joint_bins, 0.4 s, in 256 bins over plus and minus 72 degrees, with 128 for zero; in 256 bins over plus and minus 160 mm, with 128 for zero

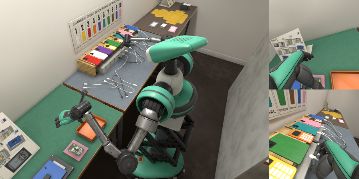R joints 91 61 -90 79 44 -76 123, 637 -494 114, 43 1 -90, 3 -100 0, 2, tips 18 35 106, 18 59 108, 6 45 63, -10 43 56, -22 42 51. L joints 6 54 33 124 53 -96 36, 436 428 203, 7 -16 -98, -91 -42 0, 96, tips 15 12 123, 21 -106 124, 4 -106 125, -13 -107 122, -28 -104 102. Torso joints 227. Base. Camera -66 763 1014, 27 -64 -72, -89 -45 6

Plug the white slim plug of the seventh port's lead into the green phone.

128 127 128 126 129 129 125 0 128 128 128 128 128 128 128 128 128 128 128 128 128 128 128 128 128 128 128 128 128 128 255 128 128 128 128 128 128 128 128 128 128 128 128 128 128 128 128 128 128 128
